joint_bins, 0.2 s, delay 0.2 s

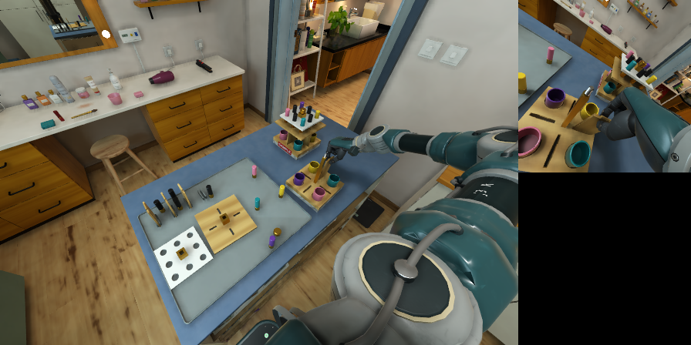R joints 76 100 -110 74 155 -26 -63, 403 -645 141, 11 7 -99, 99 -11 10, 0, tips 16 38 124, 17 53 126, 6 45 63, -10 43 56, -22 42 50. Torso joints 854. Base. Head -39 48. Camera 156 -58 713, 50 -42 -76, -63 -78 1

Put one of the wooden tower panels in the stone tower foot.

128 129 127 133 124 134 129 0 128 128 128 128 128 128 128 128 128 128 128 128 128 128 128 128 128 128 128 128 128
